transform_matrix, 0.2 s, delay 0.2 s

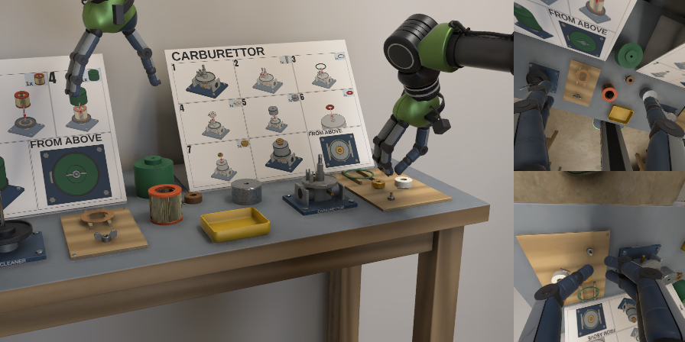R 461 -202 74, 26 20 -95, 10 97 23, 15, tips 0 -17 146, 12 15 146, -12 15 146. L 716 221 239, 4 0 -100, 0 -100 0, 126, tips 0 75 145, 12 -74 147, -12 -74 147. Base. Camera -308 627 423, 79 -54 -31, -57 -82 -1
right matrix: -0.962 0.097 0.256 0.461 0.150 0.969 0.198 -0.202 -0.229 0.229 -0.946 0.074; gripper: 0.015; thumb: 0.000 -0.017 0.146; index: 0.012 0.015 0.146; middle: -0.012 0.015 0.146
left matrix: 0.999 0.001 0.039 0.716 0.001 -1.000 -0.001 0.221 0.039 0.001 -0.999 0.239; gripper: 0.126; thumb: 0.000 0.075 0.145; index: 0.012 -0.074 0.147; middle: -0.012 -0.074 0.147
base: 0.000 0.000 0.000

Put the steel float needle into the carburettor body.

right matrix: -0.960 0.095 0.263 0.468 0.151 0.968 0.199 -0.206 -0.236 0.231 -0.944 0.059; gripper: 0.016; thumb: 0.000 -0.017 0.145; index: 0.012 0.016 0.147; middle: -0.012 0.016 0.147
